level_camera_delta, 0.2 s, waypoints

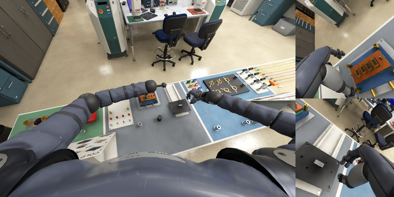R 315 637 372, 0 100 0, -22 0 98, 23, tips 15 28 124, 24 66 126, 6 66 125, -10 40 66, -21 39 59. L -34 625 427, -16 98 -8, 29 -3 -96, 96, tips 15 12 123, 24 -106 124, 6 -106 125, -10 -40 66, -21 -39 60. Base. Head 0 59. Camera 735, 0 85 52, 100 0 0

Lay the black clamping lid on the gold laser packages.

R490502498500499500499t500500500i500500500m500500500r500500500l500500500 L500500500500500500490t500489501i500511501m500511500l499500499 B500500500
